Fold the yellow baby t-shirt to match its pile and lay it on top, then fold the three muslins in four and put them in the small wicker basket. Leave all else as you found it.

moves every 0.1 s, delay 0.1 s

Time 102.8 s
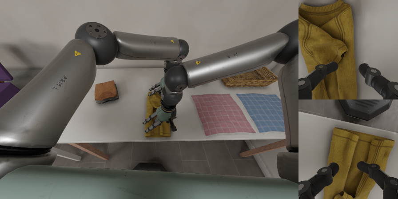C553 R522630311500600500405500468030t500475645i523603629m500523647r477603629e588526310 L527626355500600501599500489034t500527645i523397629m500475646r477398629e467532317

R521494525500485500500 L479496512500482500500
R522494525500484500500 L479496512500482500500
R521493525500484500500 L479496511500482500500
R520494524501485499500e509494493 L479496511500483500500e490497501
R521494524501485499500e507493494 L478496511500483500500e491496500
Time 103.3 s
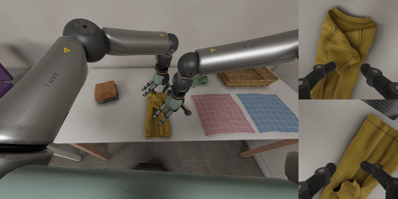C553 R534627325499600499418499442039t500471645i523603629m500528647r477603629e598524304 L517624362500600500597500523040t500530645i523397629m500472646r477397629e459531319

R521493525501485500500e507495494 L478496512500482500500e490499501
R521493525500485500500 L479497512500482500500
R521493525500485500500 L479497511500483500500
R521494525501484500500 L479496511500482500500e493500501
R515495519501488499500 L483497508500486500500e496498500
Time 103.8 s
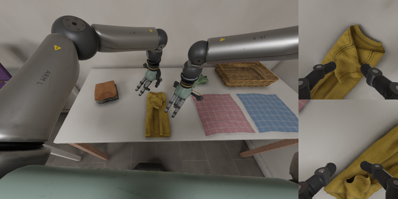C553 R546623339499600499438499422040t500471645i523603629m500528647r477603629e602521301 L505623369500600500584500554040t500530645i523397629m500472647r477397629e453530319

R507497508 L492497504e500498499
R501498500 L498498500501499500500
hold
L499499498500500500500
hold
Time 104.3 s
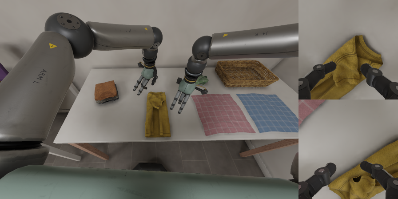C553 R551622344500600500446500416040t500471645i523603629m500528647r477603629e603520300 L502622371500600500576500564040t500530645i523397629m500472647r477397629e451528319

R498500498500499500500t500502500m500498500 L499500496500499500500t500499500m500502500
R494501490501496502500t500503499m500496499r500499501 L497501484500494499500
R490502482501492503500t500507499i500497502m500490498r500497503 L496502470499489497500t500495499i500502502m500507498r500503502
R489501479501491503500t500501500i500500499m500499500r500499500 L496502464499486496500t500498500i500500499m500502500r500500501
R488501479501491503500t500504499i500499501m500494499r500499500 L495502463499486497500t500497499i500501501m500505499r500501501
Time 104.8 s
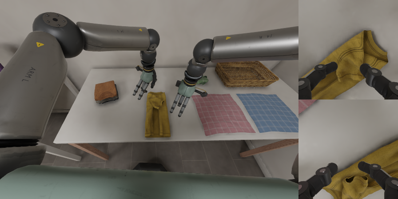C553 R548623339497600501453499412030t500474645i523601631m500522646r477602630e604520299 L501623363502600499568499573034t500528644i523398630m500476646r477399630e444528320

R488502479501491503500t500499500i500502498m500503501r500502498 L495503464499486497500t500500501i500499499m500498501r500498499
R489503478501490503500 L496503464499485497500
R490503479501491503500r500504496e502501498 L496503465498486497500
R489503479501491503500r500504496 L496503464498486496500e478504497
R489502479502491503500m500501500 L496503464499486496500e481496495
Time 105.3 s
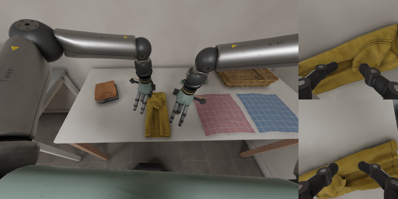C553 R542625328491600502469499405032t500474644i523602629m500524647r477600632e608521297 L499625343508600499546497589034t500527645i523397629m500475646r477397629e428531319

R489502479501491503500 L496502464499486497500e485498496
R489503479501491503500 L496502463498486497500e484504497
R489503479501491503500 L496503464498486497500e484506497
R489503480501491503500 L496503465499486497500
R489502479501490503500 L496503464499485497500
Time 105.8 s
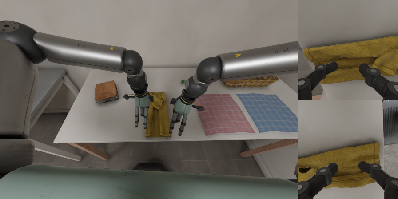C553 R536626317486599502486500401033t500474644i523602629m500525647r477600632e610522296 L497626324514599500520497598035t500527645i523397629m500475646r477397629e418532317

R489502479501490503500 L497503464498485496500
R490503479501491503500 L497504465498487497500
R491507484501495502500 L500506476499492498500
R493511489 L504510486
R494513491500500501500 L505513490500500499500
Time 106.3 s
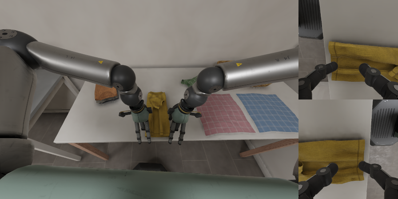C553 R531629308481598502500502400033t500474644i523602629m500525647r477600632e611524298 L497629308519598502499498600035t500527645i523397629m500475646r477397629e414536317

R494512491500500502500 L505513491500501498500
R494511491e496507506 L505512491
R493512490500500501500e494507507 L505512490500500499500e505515504
R493512490500500501500 L505512490500500499500
R494512491 L505512491500500499500
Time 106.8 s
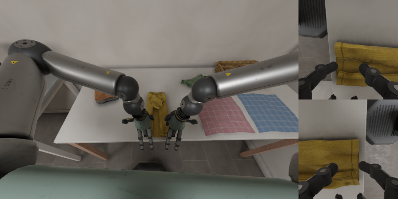C553 R527637303478598502500502400033t500474644i523602629m500525647r477600632e608529301 L500636303521598501499499600035t500527645i523397629m500475646r477397629e417542319

R496506495500500501500 L503506495
hold
L500499499
hold
R500500499
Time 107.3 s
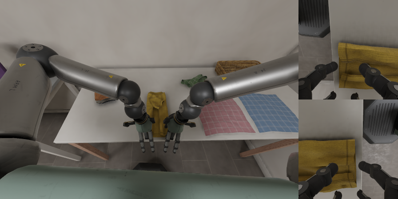C553 R526639302477597502500502400033t500474644i523602629m500525647r477600632e607532302 L501639302522598502499499600035t500527645i523397629m500475646r477397629e418546319

hold
L500500499
hold
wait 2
R500504499 L500505499
R500510499 L500510498
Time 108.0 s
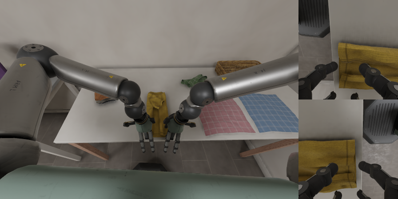C553 R526639302477597502500502400033t500474644i523602629m500525647r477600632e607532302 L501639302522598501499499600035t500527645i523397629m500475646r477397629e418546319

R500513499 L500513497
R500513500 L500513498
R500512499 L500512498
R500511499 L500511497
R499508499 L500508498
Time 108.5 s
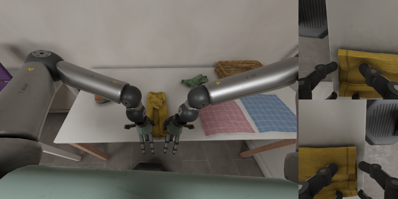C553 R526646301477597501500502400033t500474644i523602629m500525647r477600632e606537304 L501646301522598501499499600035t500527645i523397629m500475646r477397629e419551320

R499505499 L500505499
R500503499 L500503499
R500502499 L499502499
L499502499
Rt500499501
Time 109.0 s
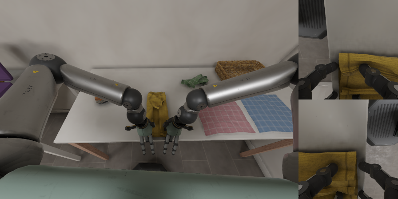C553 R526649302477597502500502400033t500474644i523602629m500525647r477600632e606540305 L501648301522598502499498600034t500527645i523397629m500475646r477397629e420553320

hold
Rr500503497 Lt500499500m500501500
Rt500503499i500500501m500494498r500502498 Lt500496499i500502501m500506499r500501501
Rt500501500m500499500r500503497 Lt500498500i500500501m500501500r500501500
Rt500503499m500496499r500503497 Lt500497499m500503499
Rt500506499i500495504m500492498r500501499 Lt500493499i500502502m500508498r500502502
Rt500510497i500494505m500486495r500497502 Lt500489497i500505504m500514495r500503503
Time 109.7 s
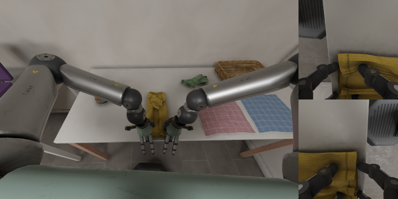C553 R526649302477597502500502400030t500475644i523603629m500522646r477599632e606540305 L501648301522597502499498600030t500526645i523398630m500478646r477400631e420553320

R500500499t500511497i500494505m500487496r500495504 Lt500489497i500506505m500514495r500505504
Rt500509498i500494505m500490497r500495504 L500501498t500490498i500506505m500511497r500507505
Rt500507499i500494505m500494499r500497502 Li500506505r500507505
Rt500506499i500493505m500495499r500498502 Lt500494499i500507505m500505500r500507505
Rt500505499i500494504m500495499r500498501 Lt500494499i500507504m500505499r500507504
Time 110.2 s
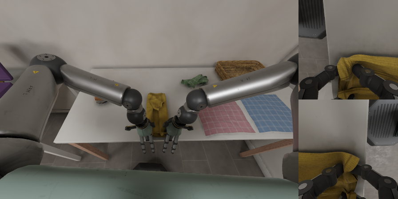C553 R526649302477597502500502400004t500485642i523594636m500507641r477591638e606540305 L501649301522598502499498600004t500515642i523405636m500493642r477408637e420553320

Rt500506499r500498501 Lt500494499i500507504m500506499
Ri500496502m500494499 Lt500494499i500507504
Ri500496502 Li500507504r500505502
Ri500495503 Lt500496499i500507504m500503499r500506503
Rt500504499i500495503m500497499 Lt500498500i500506503m500500501r500506503
